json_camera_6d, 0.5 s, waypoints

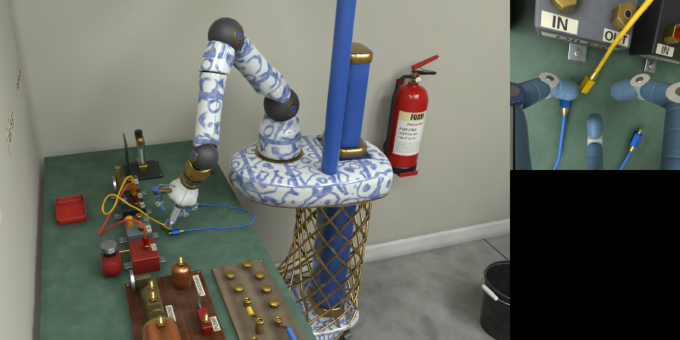R -251 137 1566, -47 69 56, 3 -62 79, 37, tips 0 -27 133, 23 13 133, -23 14 132. Base. Camera 1750, 2 -88 -48
{"arm": {"position": [-0.251, 0.137, 1.566], "rotation": [-0.884, -0.386, -0.265, 0.033, -0.615, 0.788], "gripper": 0.037, "thumb": [0.000, -0.027, 0.133], "index": [0.023, 0.013, 0.133], "middle": [-0.023, 0.014, 0.132]}, "base": [0.000, 0.000, 0.000]}

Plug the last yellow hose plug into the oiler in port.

{"arm": {"position": [-0.269, 0.165, 1.588], "rotation": [-0.858, -0.421, -0.293, 0.050, -0.637, 0.769], "gripper": 0.035, "thumb": [0.000, -0.025, 0.132], "index": [0.022, 0.012, 0.133], "middle": [-0.022, 0.013, 0.133]}, "base": [0.000, 0.000, 0.000]}
